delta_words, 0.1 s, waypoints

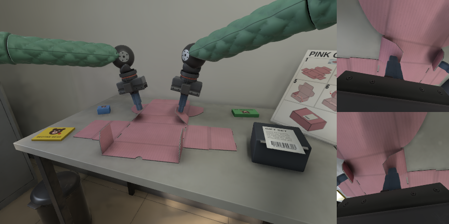R 43 264 657, -22 97 4, 95 22 -19, 0. L -131 264 691, 22 97 -5, 96 -23 -19, 0. Base. Camera 321, -1 39 92, 100 3 0

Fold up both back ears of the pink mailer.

R left 16 down 18 away 2 tipaway 1 tipleft 5 open 1 L right 17 down 18 near 5 tipnear 1 tipright 5 B500500500
